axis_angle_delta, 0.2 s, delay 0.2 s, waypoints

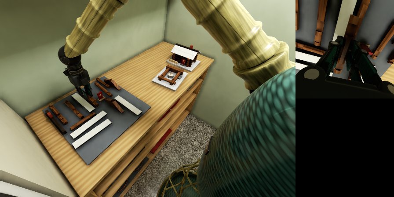R 833 -37 108, 1 0 -100, -15 -99 0, 19. Base. Camera 285 261 639, 33 -61 -73, -87 -50 3

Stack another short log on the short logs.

position: -5.6 -8.6 -0.1; rotation: -0.23 0.03 -0.97 1.6; gripper: 1.1
base: 0.0 0.0 0.0
